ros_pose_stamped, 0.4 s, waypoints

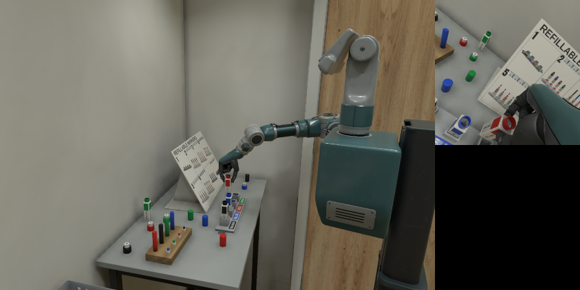R 531 -269 147, -1 0 -100, 97 25 -1, 10, tips 15 28 124, 16 62 126, 6 45 63, -10 42 56, -22 41 51. Base. Camera 1 799 617, 46 -85 -26, -88 -48 1
pose: {position: {x: 0.5314, y: -0.2688, z: 0.1469}, orientation: {x: -0.614, y: -0.789, z: 0.004, w: 0.004}}
gripper: {position: 0.0103}
thumb: {thumb_x: 0.0149, thumb_y: 0.0281, thumb_z: 0.1241}
index: {index_x: 0.0160, index_y: 0.0620, index_z: 0.1256}
middle: {middle_x: 0.0064, middle_y: 0.0449, middle_z: 0.0631}
ring: {ring_x: -0.0104, ring_y: 0.0419, ring_z: 0.0562}
little: {little_x: -0.0218, little_y: 0.0414, little_z: 0.0508}
base: {forward: 0.0000, left: 0.0000, turn_left: 0.000}

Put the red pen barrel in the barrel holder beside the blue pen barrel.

pose: {position: {x: 0.5208, y: -0.2922, z: 0.1317}, orientation: {x: -0.612, y: -0.791, z: 0.004, w: 0.006}}
gripper: {position: 0.0000}
thumb: {thumb_x: 0.0161, thumb_y: 0.0399, thumb_z: 0.1206}
index: {index_x: 0.0175, index_y: 0.0497, index_z: 0.1220}
middle: {middle_x: 0.0064, middle_y: 0.0444, middle_z: 0.0633}
ring: {ring_x: -0.0100, ring_y: 0.0415, ring_z: 0.0566}
little: {little_x: -0.0210, little_y: 0.0405, little_z: 0.0513}
base: {forward: -0.0002, left: 0.0000, turn_left: 0.000}
